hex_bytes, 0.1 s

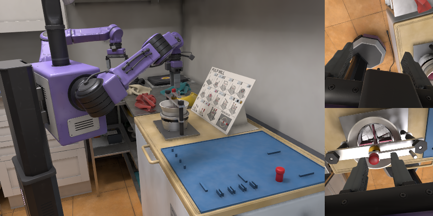R 50 321 1309, 0 100 0, 31 0 -95, 44. L -268 276 1536, 0 100 0, 99 0 -14, 94. Base. Camera 567, -1 32 95, 100 5 0

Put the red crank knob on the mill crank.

8339297F97FF80472D88D800800800800800800000800800800
